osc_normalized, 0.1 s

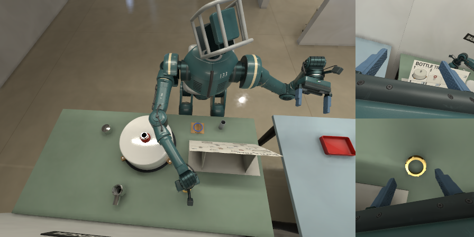R 618 -101 819, 0 0 -100, 40 -92 0, 82. L 324 402 1159, 95 -19 -24, -16 -97 16, 110. Base. Camera 723 -113 1736, -48 -6 -87, -6 100 -3

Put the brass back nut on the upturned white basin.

[0.003, -0.003, -0.049, 0.001, 0.002, 0.017, -0.48, 0.000, 0.000, 0.000, 0.000, 0.000, 0.000, -1.00, 0.000, 0.000, 0.000]
